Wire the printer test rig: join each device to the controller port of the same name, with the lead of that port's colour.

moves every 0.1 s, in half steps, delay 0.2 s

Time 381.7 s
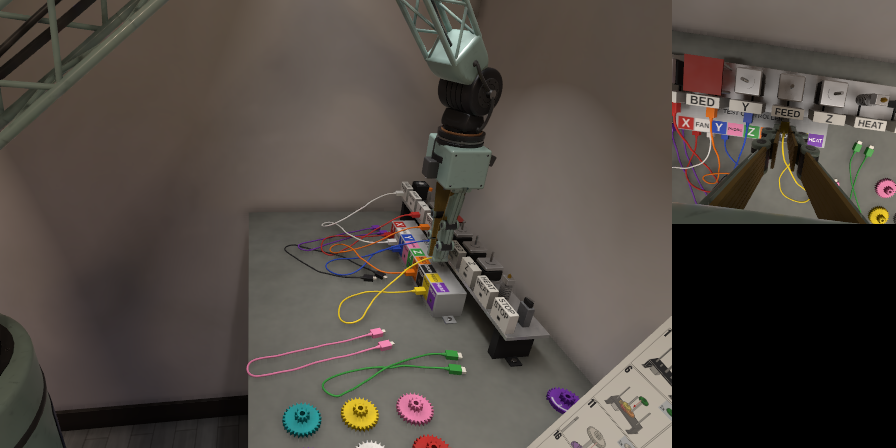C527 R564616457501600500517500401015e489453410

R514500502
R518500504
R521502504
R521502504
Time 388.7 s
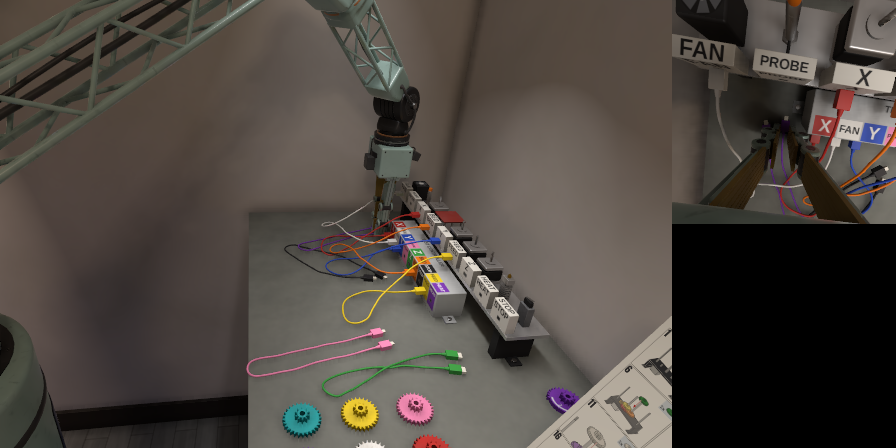C527 R540637520500600500519500402015e478480451

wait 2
R497474500
R496444499
R494412497
R494402497
R493394490
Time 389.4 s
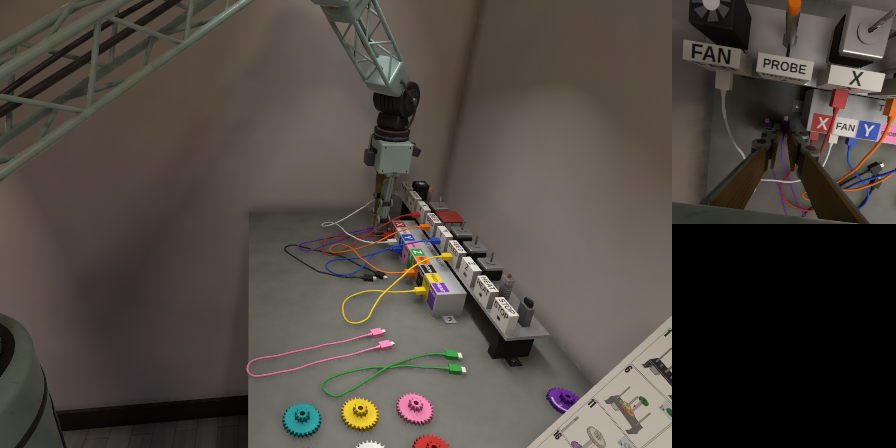C527 R540629520501600500519500402015e476473448

R494390478
R496400455
R498416432499502501500
R504436412
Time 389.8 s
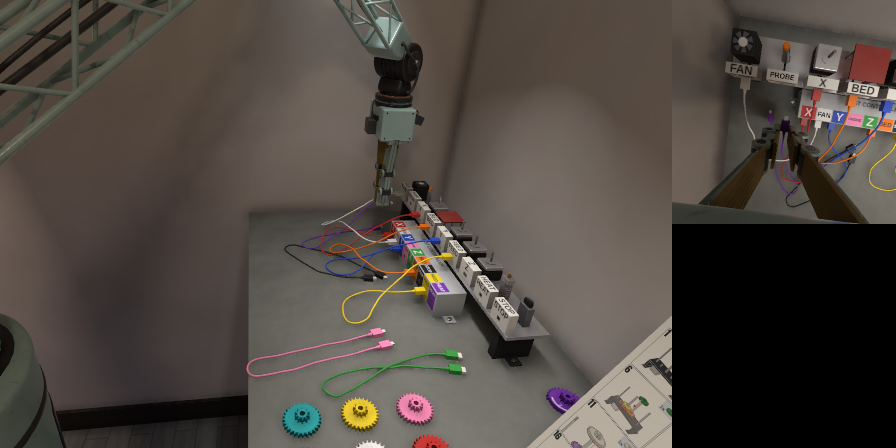C527 R538607517501600500519500402015e470459440

R506452398
R509470389
R510482388
R513494385497502500500
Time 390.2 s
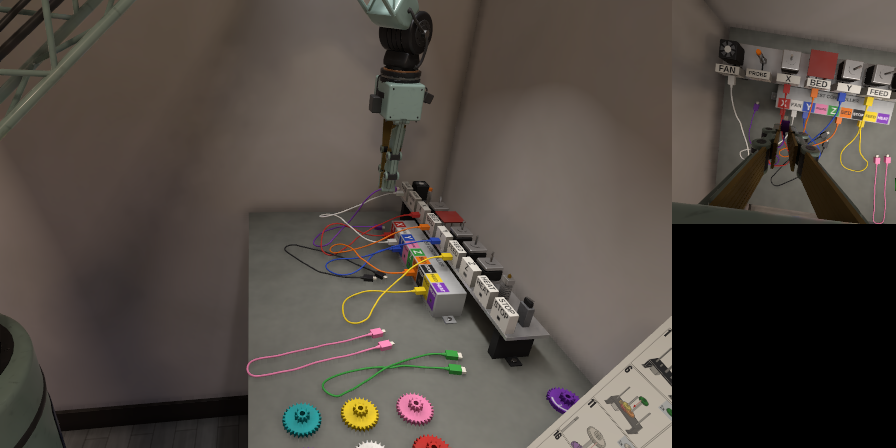C527 R539595499501600501518501402015e467445425

R516506385
R517514386
R518522388
R518524388
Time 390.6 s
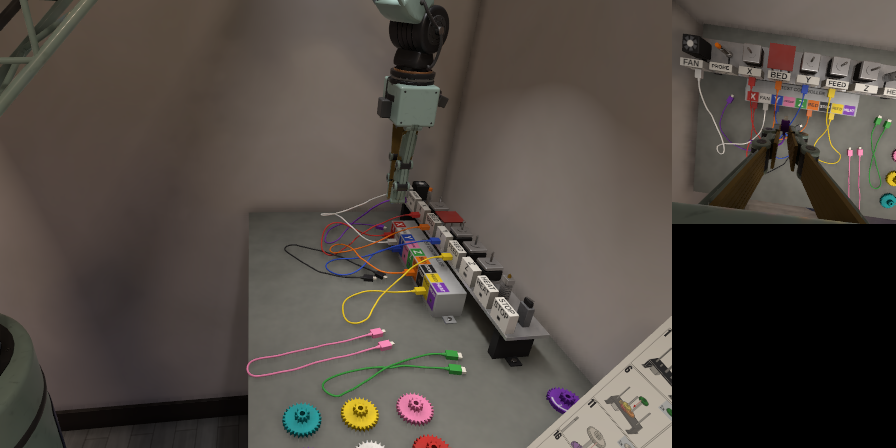C527 R542594475501600502517502401015e468438412

R518524388
R517526389
R517532395496502499500
R514556416
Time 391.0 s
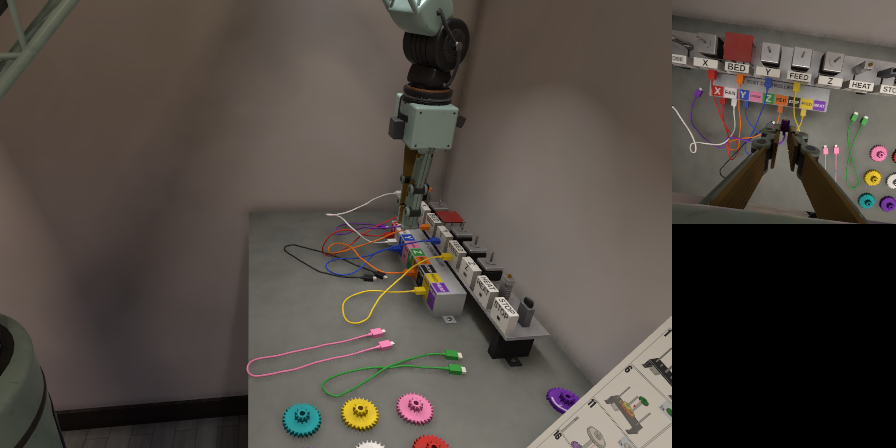C527 R546600449501600502517502401015e472435401

R510580443
R505600472
R501602493
R499590501
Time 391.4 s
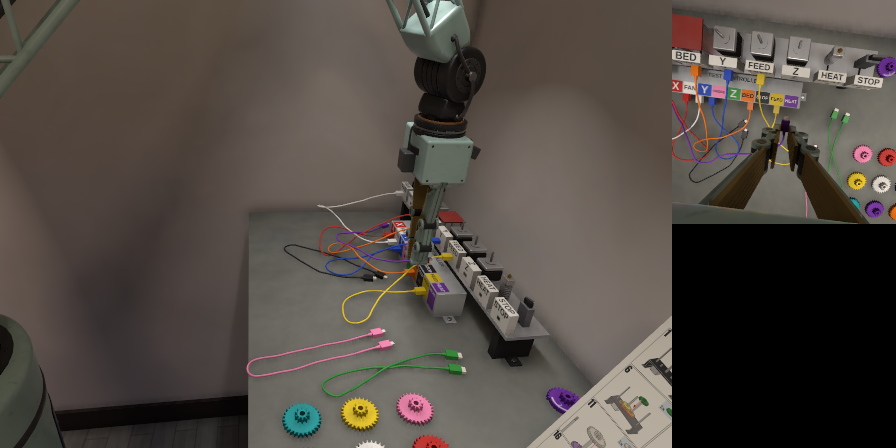C527 R548615436500600501516501401015e481440398

R503572503
R507544501
R511526503
R509510503
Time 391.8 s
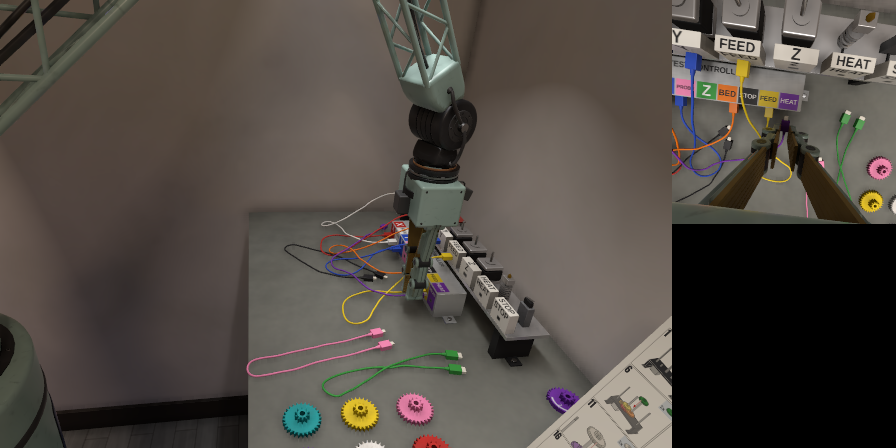C527 R549630436501600500516499401015e488449403

R504502501
hold
hold
R503500500
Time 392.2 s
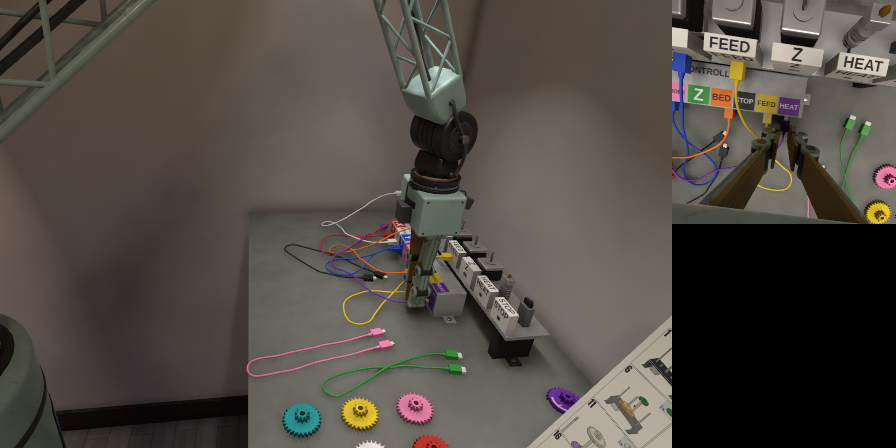C527 R550631437501600500516500401015e490450403

R506500500
R508500500
R510500501
R511500503
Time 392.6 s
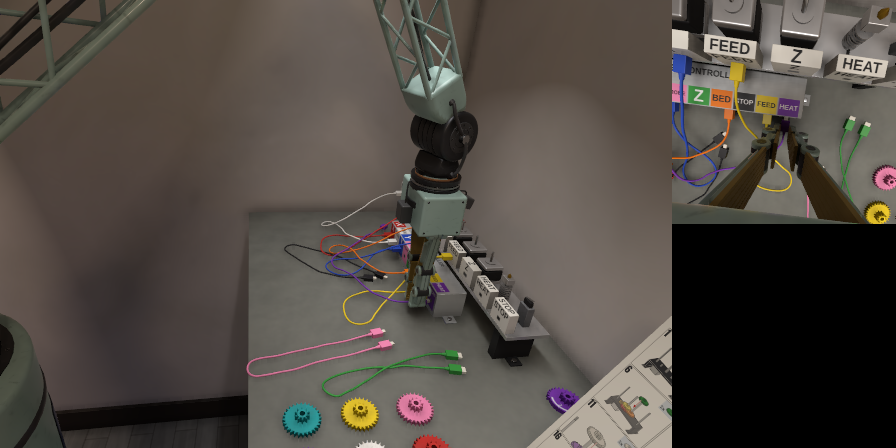C527 R551631437501600500516500401015e490450403

R516500504
R518500504
R521500504
hold
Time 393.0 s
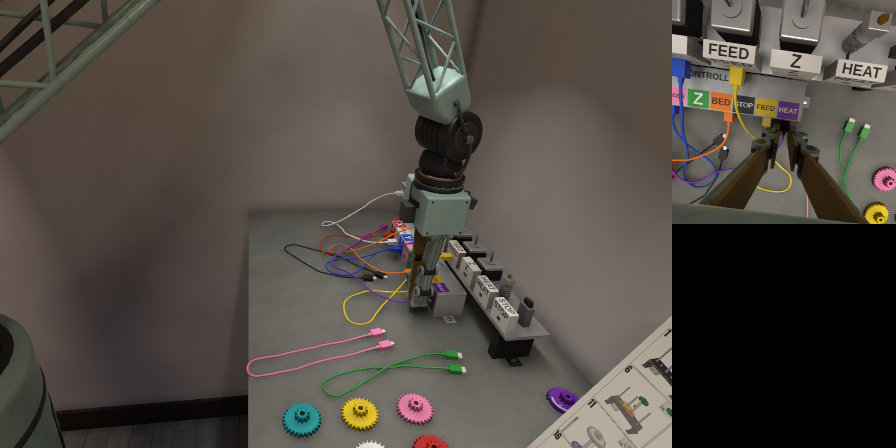C527 R552631437500600499516499401015e491452404

R514500502
hold
R513502501501500496500
hold
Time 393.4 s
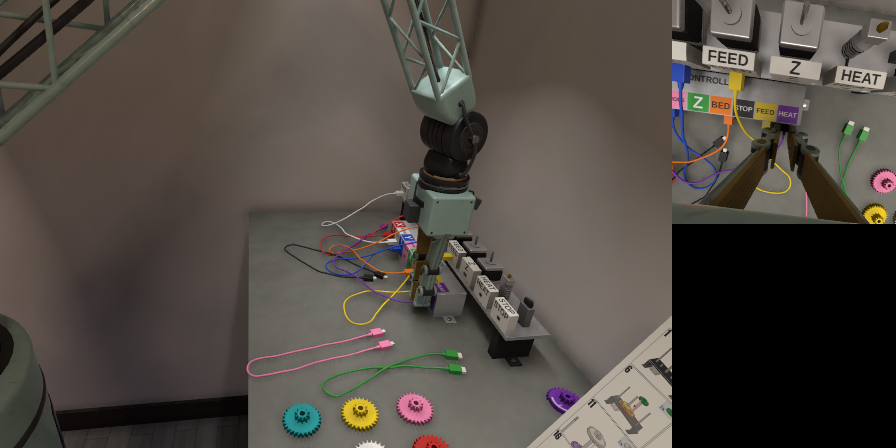C527 R553631437500600500517500401015e491452403

hold
R504500501
R497500500
hold
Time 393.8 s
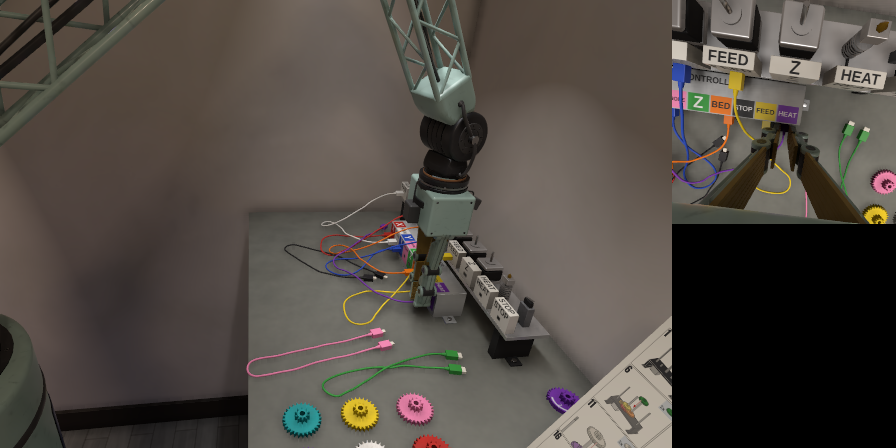C527 R553631437500600500517500401015e491452403

R497500500
hold
hold
R499500499500500500510
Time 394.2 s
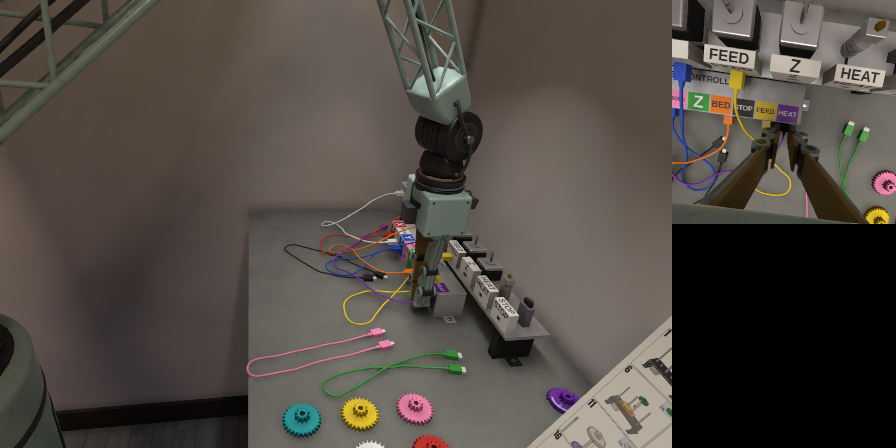C527 R553631437502600500517500401015e491451403

R500500500500500500508
hold
R500500500
hold
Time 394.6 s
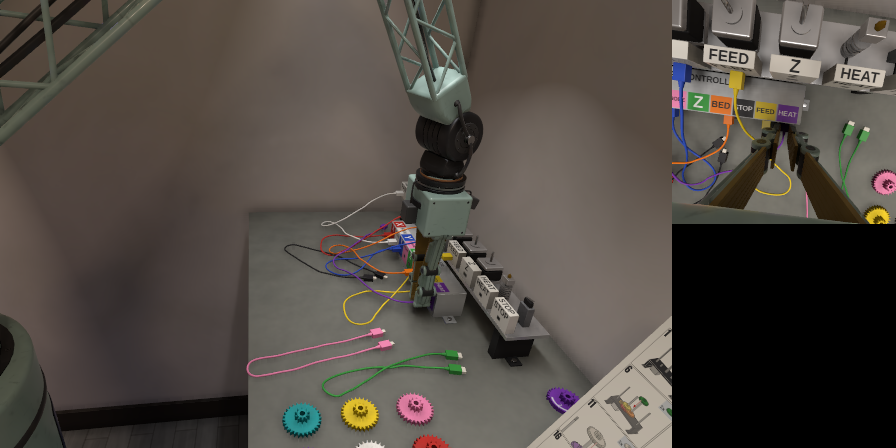C527 R553631437502600500516500401024e491451403

hold
hold
hold
R499472499
R497442500500500500503
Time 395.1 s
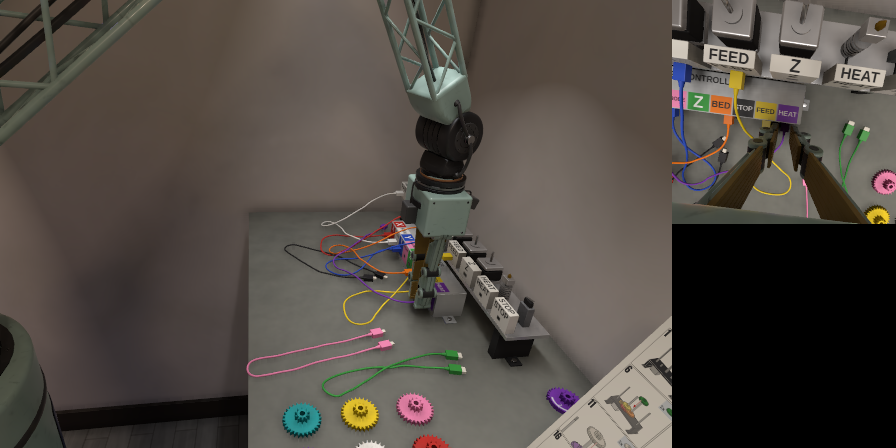C527 R553631437502600500516500401023e491451403

R495414511
R495412528500496500500
R493432560499490501500
R491460588499486501500
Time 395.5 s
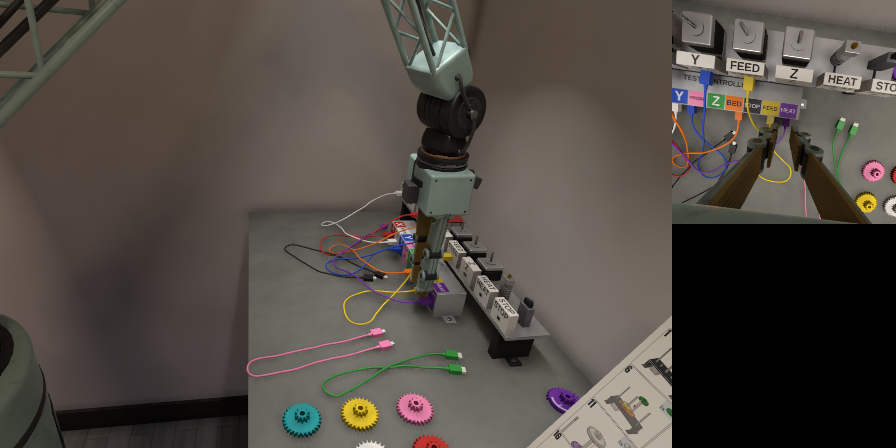C527 R552614441503600501518500402026e483443401

R493488609499480501500
R493498612500476503500
R493500612501474501500
R494502613501472501500
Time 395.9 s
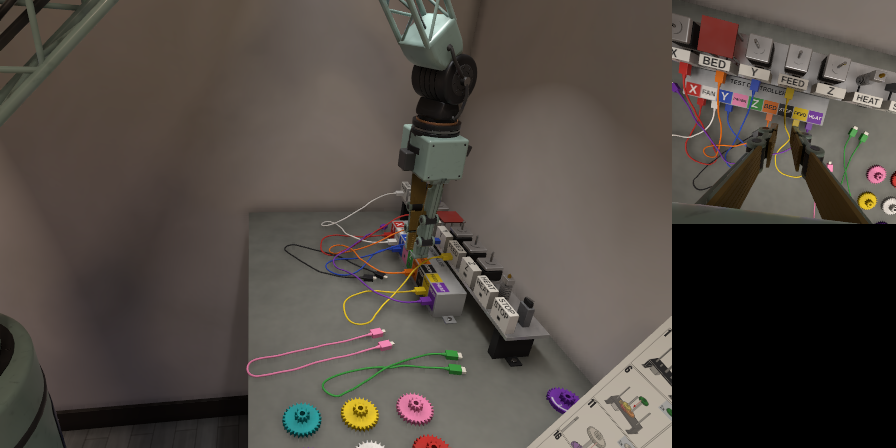C527 R550611459502600499530499405026e479445411

R491500613501470501500
R493502612503470500500
R494504610503470500500
R493502612503470500500
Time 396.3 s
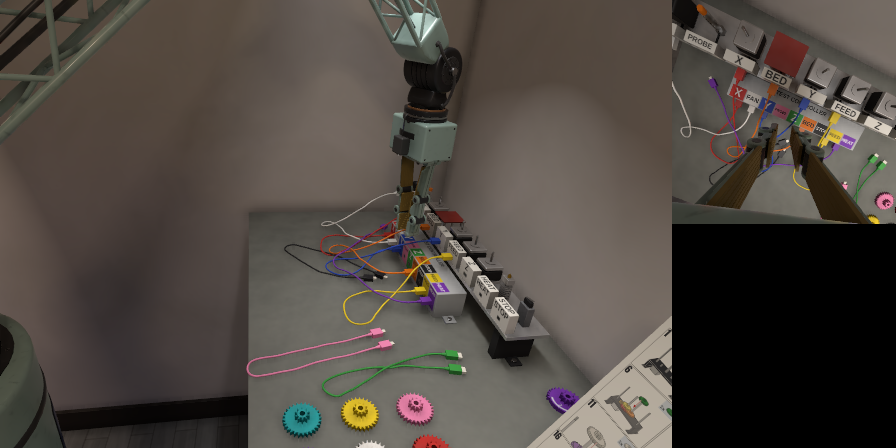C527 R549611482500600499549499413026e478452424

R493502612503472500500
R493502612503474500500
R494504610504476498500
R494506610504478498500
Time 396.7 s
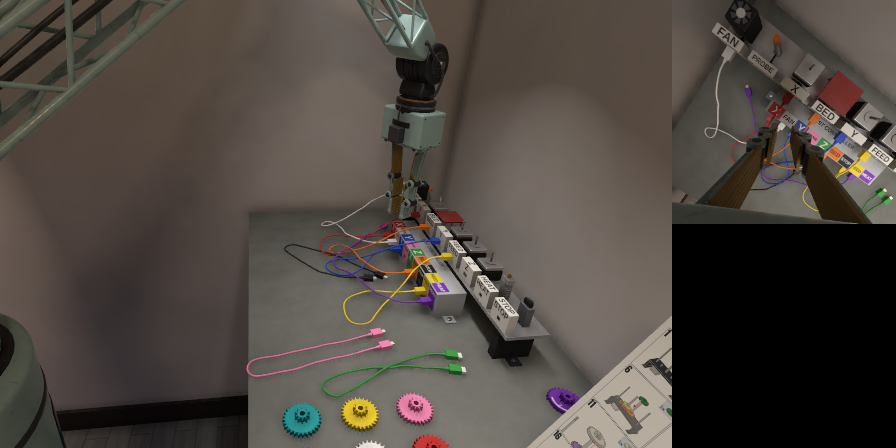C527 R547611508500600498567499426026e477462436

R494506599503482500500
R495506586503486500500
R496508562
R497504538
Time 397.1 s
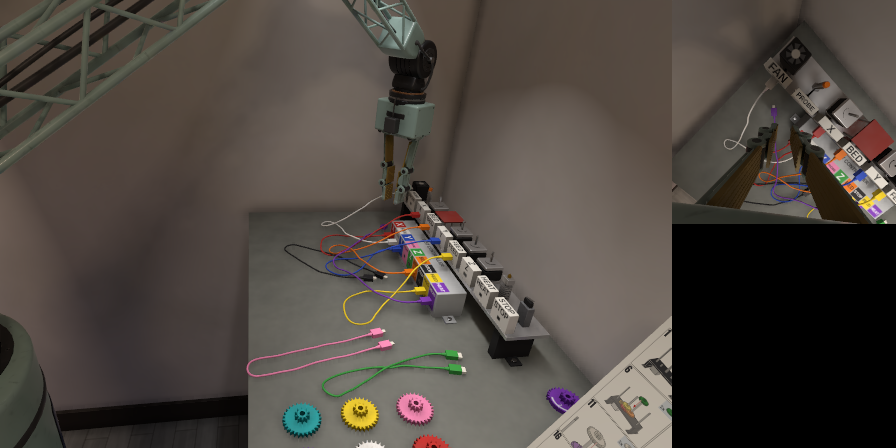C527 R546612525500600498575499434026e477474448

R500502520504500498500
R502502510
hold
hold
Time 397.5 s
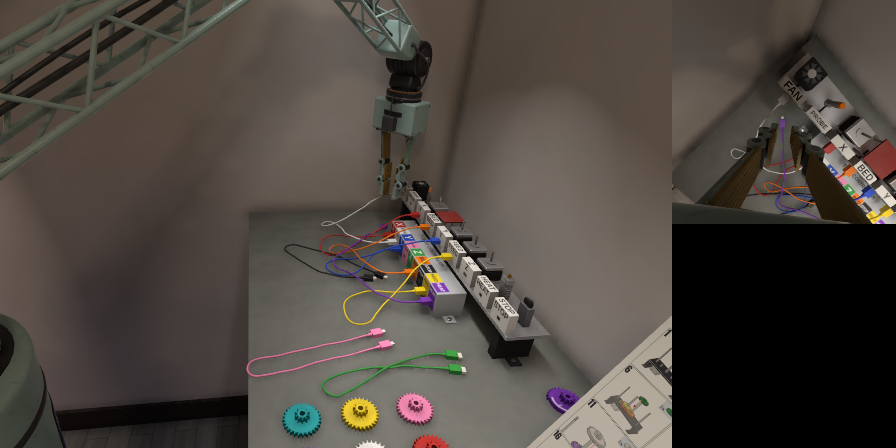C527 R546612531500600499576499435026e476478451

hold
R496520493501492501500
R490546488501484501500
R488572486500478500500
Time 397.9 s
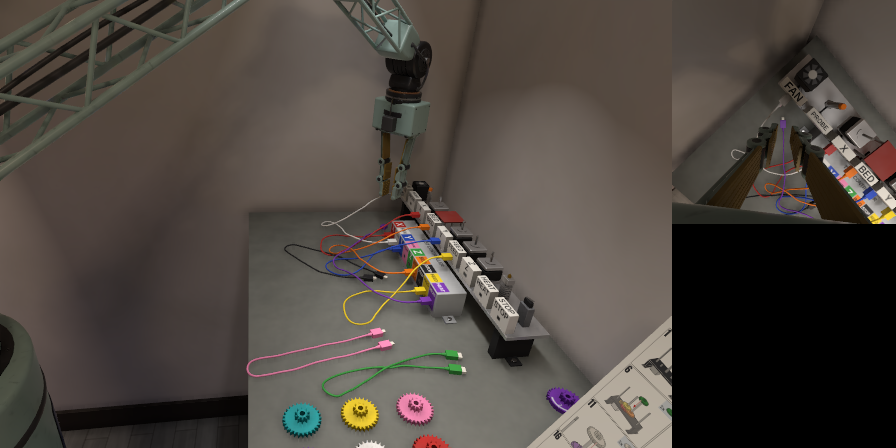C527 R546613531500600500577500436026e476477451

R490580488500476500500
R493578493501484499500
R498570496
R500548500
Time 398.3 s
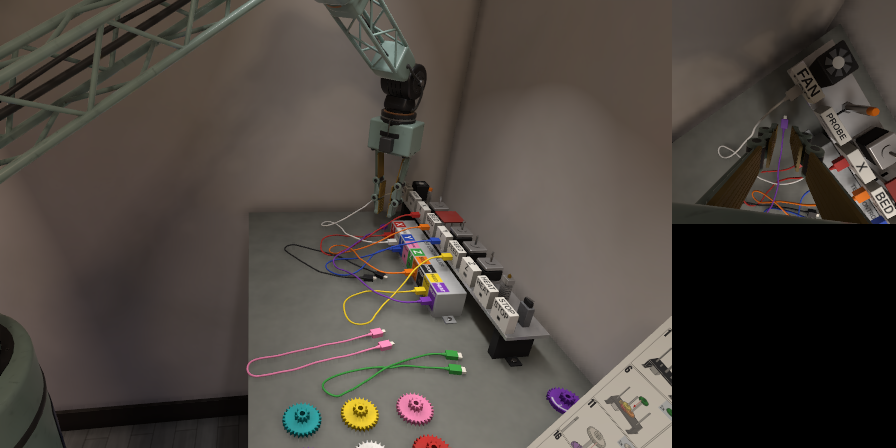C527 R544631528500600500586500449026e478482453

R500530500500500500500
R499514499
R500504500
hold
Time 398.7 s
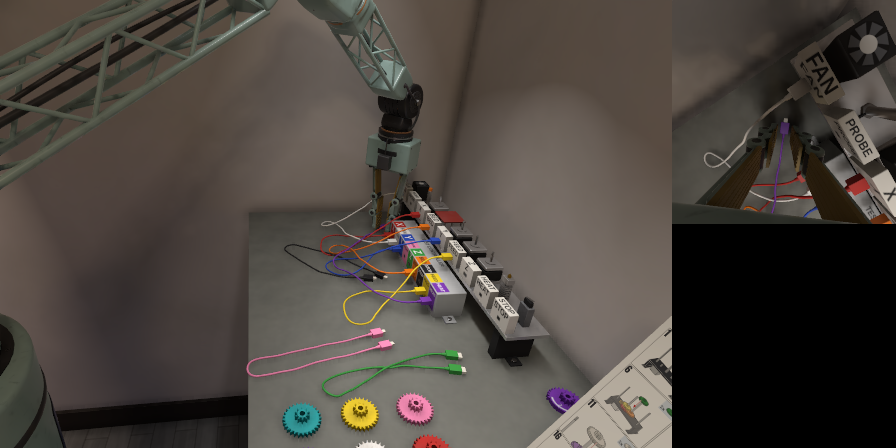C527 R544637528500600500586500449026e480486454

R500500500500500500474
hold
hold
hold
hold
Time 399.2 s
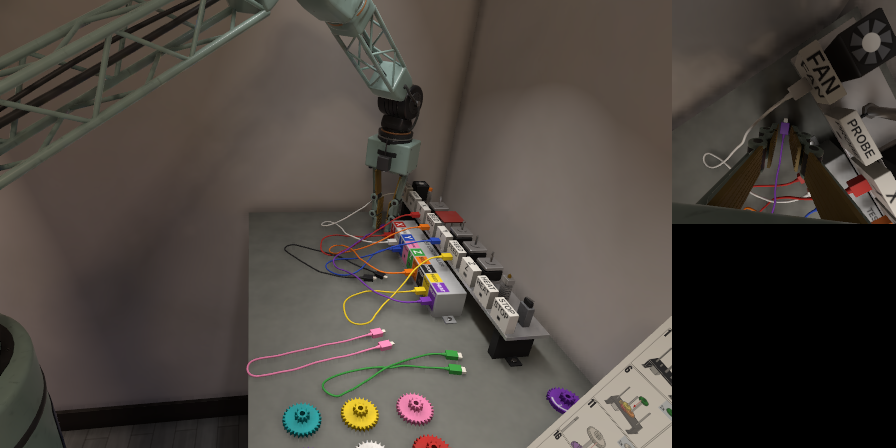C527 R544637528500600500586500449016e480486454

hold
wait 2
R494472500
R489444497
R481412493500506500500
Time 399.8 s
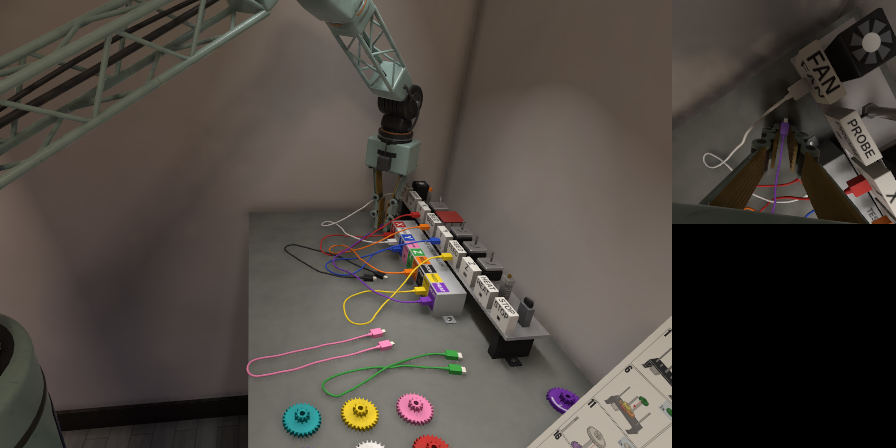C527 R544636528500600500586500449015e479485454

R483406486500512500500
R488410461499518501500
R497424434499522501500
R509456406497526503500
